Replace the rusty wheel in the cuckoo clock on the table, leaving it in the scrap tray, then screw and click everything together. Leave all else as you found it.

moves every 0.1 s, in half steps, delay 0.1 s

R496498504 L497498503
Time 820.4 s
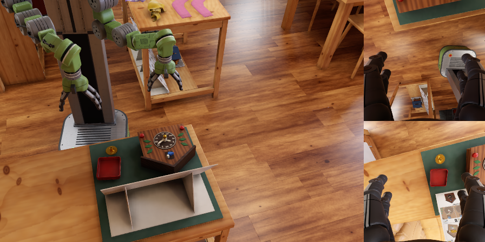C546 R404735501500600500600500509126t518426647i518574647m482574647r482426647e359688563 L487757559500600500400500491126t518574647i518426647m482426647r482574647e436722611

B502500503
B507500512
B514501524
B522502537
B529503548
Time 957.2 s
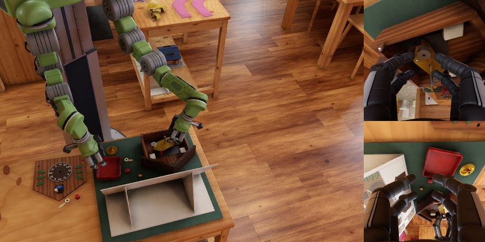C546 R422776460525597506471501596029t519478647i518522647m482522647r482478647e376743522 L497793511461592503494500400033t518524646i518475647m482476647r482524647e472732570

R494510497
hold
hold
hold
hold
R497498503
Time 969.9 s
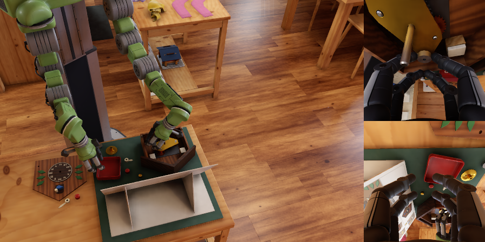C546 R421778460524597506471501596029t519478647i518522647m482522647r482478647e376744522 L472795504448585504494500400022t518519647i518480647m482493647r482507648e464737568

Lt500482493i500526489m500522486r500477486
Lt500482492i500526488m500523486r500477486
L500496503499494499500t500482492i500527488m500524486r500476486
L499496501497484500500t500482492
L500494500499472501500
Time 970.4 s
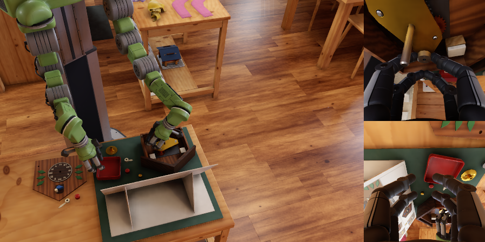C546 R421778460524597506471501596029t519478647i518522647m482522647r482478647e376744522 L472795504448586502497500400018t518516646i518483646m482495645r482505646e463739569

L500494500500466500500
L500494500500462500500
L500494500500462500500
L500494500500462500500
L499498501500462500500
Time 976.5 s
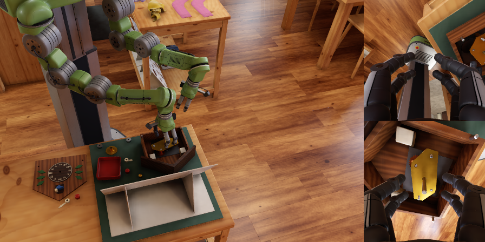C546 R488792508500600500446500584065t519459647i518540647m482540647r482460647e415741532 L509778549476597508468500405033t518525646i518475647m482476647r482524647e464724594

hold
hold
L496498499
R496498499
hold
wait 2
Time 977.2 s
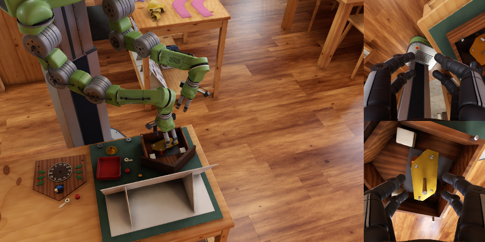C546 R488792508500600500446500584065t519459647i518540647m482540647r482460647e415741532 L509778549477597508468500405033t518525646i518475647m482476647r482524647e464724594

R497514500
R497528500
R497536500 L497498500
R497532500499498499500
R496526502
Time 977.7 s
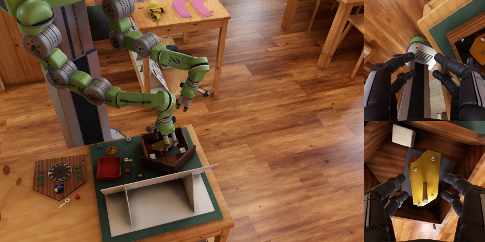C546 R488798507500600500446500584065t519459647i518540647m482540647r482460647e415743532 L509778549477597508468500405033t518525646i518475647m482476647r482524647e464724594

R497516503
hold
R497500500
hold
hold
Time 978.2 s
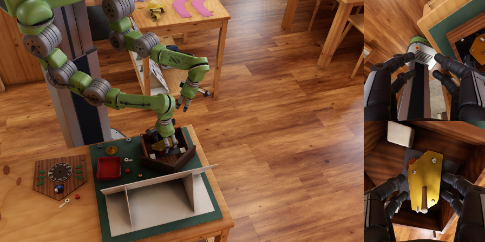C546 R487801508500600500445500583065t519459647i518540647m482540647r482460647e414745532 L509777549477597508468500405033t518525646i518475647m482476647r482524647e464724593

Rt500503500i500497500m500497500r500503500
Rt500505500i500495500m500495500r500505500
hold
Rt500505500i500495500m500495500r500505500
Rt500505500i500495500m500495500r500505500
Rt500505500i500499500m500495500r500501500
Rt500504499i500494499m500494499r500506499
Rt500510498i500484497m500485497r500515497
Rt500516495i500475493m500476493r500524493
Rt500517495i500474493m500475493r500525493
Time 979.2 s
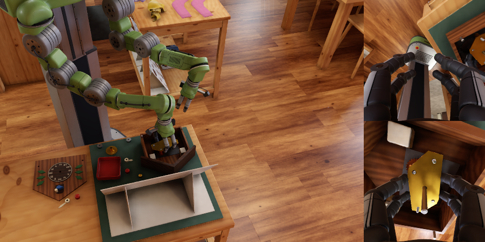C546 R487801508500600500445500583052t519467646i518534647m482534646r482466646e414745532 L509777549477597508468500405033t518525646i518475647m482476647r482524647e464724593

Ri500475493
R499494501r500524494
R499490501500502500500t500516496
R499486501
R497480500
R497472500
R497464500
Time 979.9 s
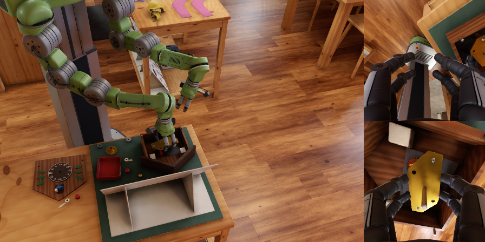C546 R488798508500600499446500584051t519467646i518534646m482534646r482466646e414744532 L509778549477597508468500405033t518525646i518475647m482476647r482524647e464724594

R499460501
R499460501
R497462500
R497462500
R497462500
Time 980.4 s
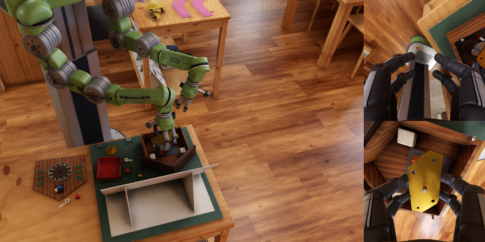C546 R488789508500600500446501584051t519467646i518534646m482534646r482466646e415739532 L509777549477597508468500405033t518525646i518475647m482476647r482524647e464724594

R499464501
R497478500
hold
hold
hold
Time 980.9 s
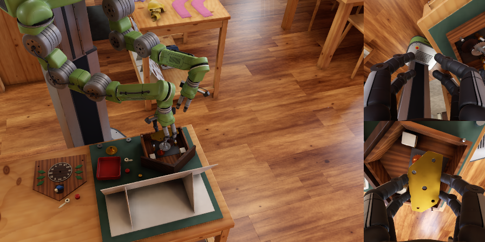C546 R488783508500600500446500584051t519467646i518534646m482534646r482466646e416737531 L509777549477597508468500405033t518525646i518475647m482476647r482524647e464724594

R490474490 L493510496503484497500t500496501i500505500m500506500r500494500
R480452481 L491522492503470494500
R467450468 L488530489504464493500t500495500i500505500
R458464460 L488532489503464491500i500504499m500504499r500495499e492536500
R453472453 L491534489503464491500t500491497i500512496m500512496r500487496e490530502
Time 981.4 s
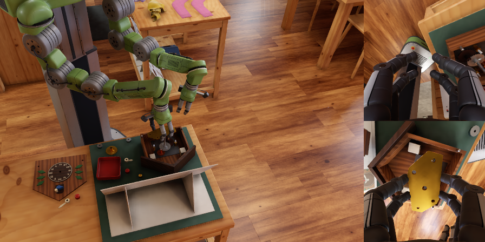C546 R483776503500600499446501584051t519467646i518534646m482534646r482466646e414734530 L508783547479598506488503401024t518520647i518480647m482482647r482519647e463729594

R452478449 L493534487503464491500t500498500i500501500m500501500r500499500e492528500
R450484448 L493530487504462493500m500498501r500503501e493528499
R452486449 L492524485503462494500m500494502e493526499
R452484452 L490514482501464493500i500498501
R450484451 L488506478501464493500r500501500
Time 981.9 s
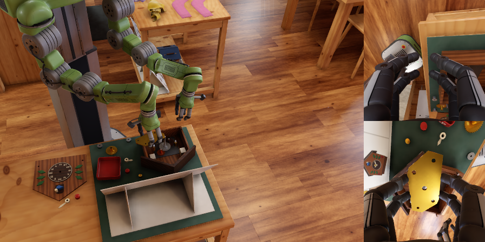C546 R470771488500600500446500584051t519467646i518534646m482534646r482466646e406731525 L506791542484599502525506403019t518517647i518482646m482483647r482518647e460738594

R450484451e480482481 L487496476501462493500
R452484449e480480481 L486486474500462494500
R453484450 L486480471500462494500
R452486452 L488476469500464494500
R452484452 L485468466500464494500
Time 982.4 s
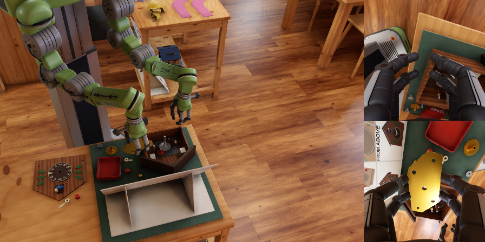C546 R458767474500600500446500584051t519467646i518534646m482534646r482466646e400727520 L503788535490599499556505417019t518517647i518482647m482482647r482518647e458740591

R452484452 L486464465498462496500
R452484452 L485464466500462497500
R453484450 L485466466500462497500
R453482450 L485468466498464496500
R452484452 L485474469497464497500
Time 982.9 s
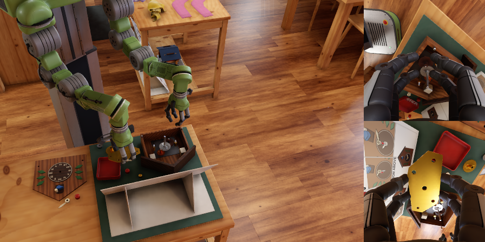C546 R446764460500600500446500584051t519467646i518534646m482534646r482466646e396724514 L500779525494600495581502441019t518517647i518482647m482482647r482518647e458738587

R452484452 L485480472497462497500
R453484453 L486484474497462497500
R453482453 L486488474497464497500
R452482452 L487492476496464499500
R453484450 L487498476496462499500
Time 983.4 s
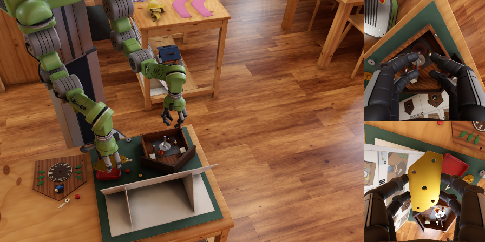C546 R435760447500600500446500584051t519467646i518534646m482534646r482466646e392720508 L497775517499600492596499471019t518517647i518482647m482482647r482518647e457740583

R452484452 L487502479496462499500
R452484452 L487504479496464499500
R452482452 L487506482496464499500
R453484453 L488506483494464497500
R455482455 L488508483493462499500
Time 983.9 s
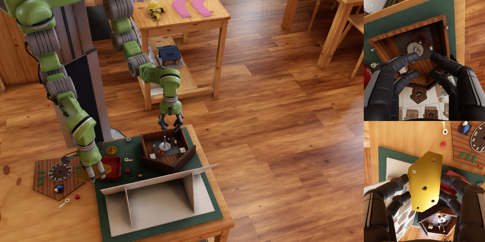C546 R422757433500600500446500584051t519467646i518534646m482534646r482466646e389715500 L494777511504599489600497505019t518517647i518482647m482482647r482518647e455744580

R453484453 L487508485494462500500
R453482453 L487508485494464500500
R453484453 L487508485493464499500
R453484453 L487510485492462500500
R453490453 L487508485493464502500
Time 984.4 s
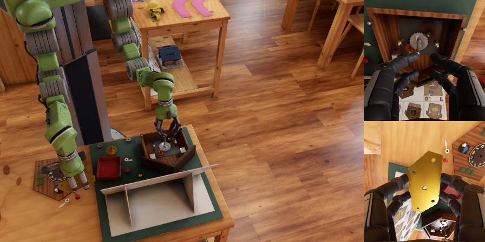C546 R411754420500600500446500584051t519467646i518534646m482534646r482466646e385710490 L491780506509599485592498538019t518517647i518482647m482482647r482518647e453749579

R455498455 L488508486493466502500
R464516463 L493504493494478500500
R471530473
R486524489
R496506499
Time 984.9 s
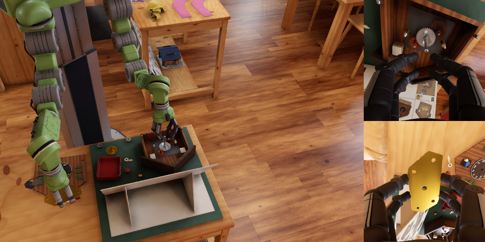C546 R402758410500600500446500584051t519467646i518534646m482534646r482466646e382711483 L489781504511598483585500553019t518517647i518482647m482482647r482518647e452750578

hold
hold
hold
hold
R500496506 L502498504
R502496507
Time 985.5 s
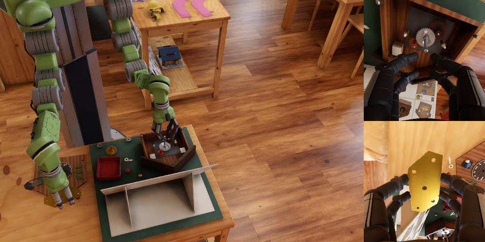C546 R402758410500600500446500584051t519467646i518534646m482534646r482466646e382711484 L489781504511598483585500553019t518517647i518482647m482482647r482518647e452750578

hold
R500496506
hold
hold
L500514506500502500500
L502528507
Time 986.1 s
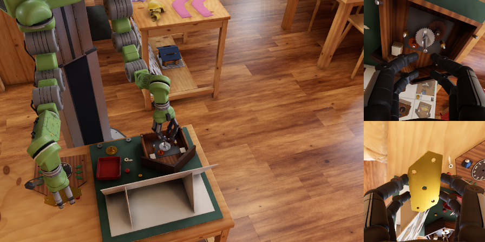C546 R403758410500600500446500584051t519467646i518534646m482534646r482466646e382711484 L490781504511598483585500553019t518517647i518482647m482482647r482518647e452751579

L502542507
L502546504
L500550503
L500548503
L500546503
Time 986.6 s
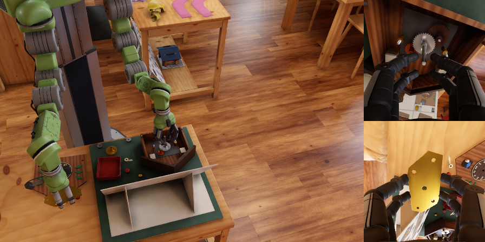C546 R403758410500600500446500584051t519467646i518534646m482534646r482466646e382711484 L490793504510598484585500552019t518517647i518482647m482482647r482518647e451756581

L499538504
L499526504
L500516503
hold
hold
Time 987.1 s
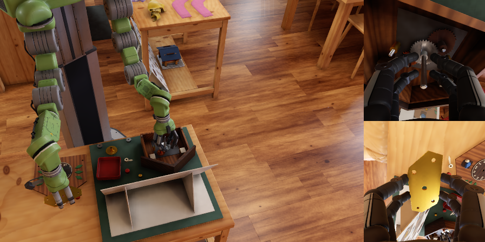C546 R403758410500600500446500584051t519467646i518534646m482534646r482466646e382711484 L490801504510598483585500552019t518517647i518482647m482482647r482518647e450758582

hold
Lt500497500i500503500m500503500r500497500
Lt500495500i500505500m500505500r500495500
Lt500495500i500505500m500505500r500495500
Lt500495500i500505500m500505500r500495500
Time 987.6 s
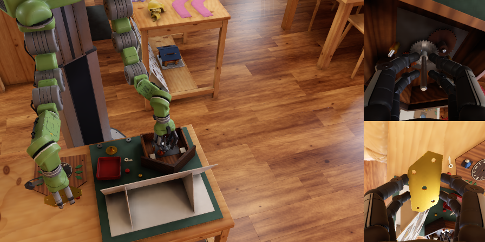C546 R403758410500600500446500584051t519467646i518534646m482534646r482466646e382711484 L490801504510598483585500552012t518513647i518485647m482486647r482514647e450758582

L499500504t500495500i500501500m500505500r500495500
Lt501500500m500505500r500495500
Lm500505500r500494500
L500500503m500506500r500494500
Lt500495498i500505498m500503498r500497498
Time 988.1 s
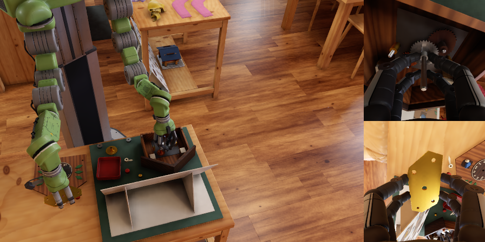C546 R403758410500600500446500584051t519467646i518534646m482534646r482466646e382711484 L490801504510598483585500552011t519513647i518486647m482492647r482507647e450758582

Lt500491497i500510497m500508496r500493496
Lt500488495i500515494m500512493r500488493
Lt500488495i500516493m500513493r500487493
L500496503
L499484501i500516493m500512494
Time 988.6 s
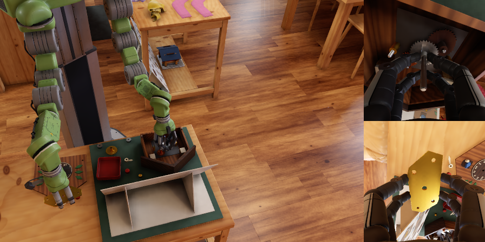C546 R403758410500600500446500584051t519467646i518534646m482534646r482466646e382711484 L490801505510598483585500552008t519510646i518487647m482494645r482505645e450758582

L499472501
L500464503t500491496i500514494m500510495r500490495
L500462503t500492497i500512495m500508496r500492496
L500460503t500491496i500514494m500510495r500490495
L500460503t500490496i501515494m500511495r500488495
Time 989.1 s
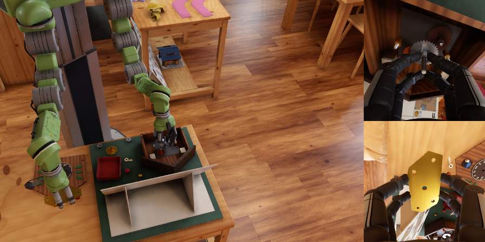C546 R403758410500600500446500584051t519467646i518534646m482534646r482466646e382711484 L490794504511598483585500552008t519511647i518487647m482494645r482506645e450756581

L500462503t499489495i501516493m500512494r500488494
L500464503i501516493
L500462503i501516493
L500462503
L500460503
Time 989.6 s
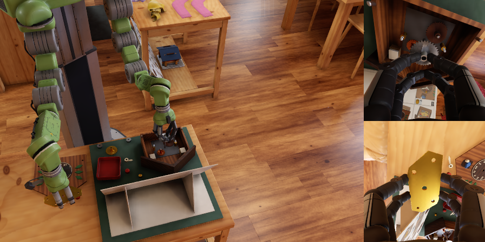C546 R403758410500600500446500584051t519467646i518534646m482534646r482466646e382711484 L490783504510598483585500552008t518511647i518487646m482494645r482505645e452752579

L494460503
L475454501500496500500
L452452499500492500500
L425466495500486500500
L405486493501484501500
